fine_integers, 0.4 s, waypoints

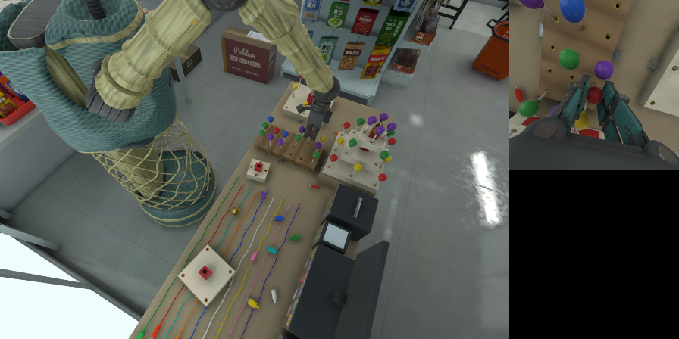R 767 -223 917, -1 -1 -100, 53 85 -1, 24. Base. Camera 456 -845 1704, 6 51 -86, 100 -9 2
76746,-22263,91687,-8573,-30180,129,2385,0,0,0

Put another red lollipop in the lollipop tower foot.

76708,-22272,93922,-8573,-30181,126,2000,-7,0,2
